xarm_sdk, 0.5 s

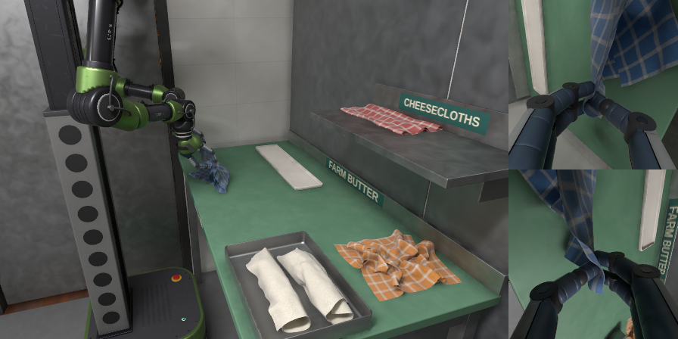R 318 -77 909, 65 -1 -76, 76 0 65, 0, tips 0 -1 144, 12 7 146, -12 7 146. L 319 154 909, 65 0 -76, -76 0 -65, 0, tips 0 1 144, 12 -6 146, -12 -7 146. Base. Camera 103 -1269 1393, 28 88 -39, 95 -31 -1
right.set_servo_cartesian([317.7, -77.1, 908.8, 139.7, 0.4, 89.9])
right.set_gripper_position(0)
right.move_thumb(0.0, -1.1, 143.8)
right.move_index(11.5, 6.9, 146.3)
right.move_middle(-11.5, 6.6, 145.9)
left.set_servo_cartesian([318.7, 153.7, 908.9, -139.7, -0.2, -89.9])
left.set_gripper_position(0)
left.move_thumb(0.0, 1.3, 144.3)
left.move_index(11.5, -6.1, 146.0)
left.move_middle(-11.5, -6.8, 146.3)
base.move(0.0, 0.0, 0.0)

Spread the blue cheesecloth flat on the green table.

right.set_servo_cartesian([259.7, -77.7, 844.1, 141.7, 0.2, 90.3])
right.move_thumb(0.0, 15.8, 133.8)
right.move_index(11.5, -8.0, 139.3)
right.move_middle(-11.5, -7.3, 139.1)
left.set_servo_cartesian([259.5, 154.4, 843.1, -142.1, -0.1, -89.9])
left.move_thumb(0.0, -16.5, 133.6)
left.move_index(11.5, 8.8, 138.3)
left.move_middle(-11.5, 8.2, 139.1)
base.move(0.0, -0.1, 0.0)
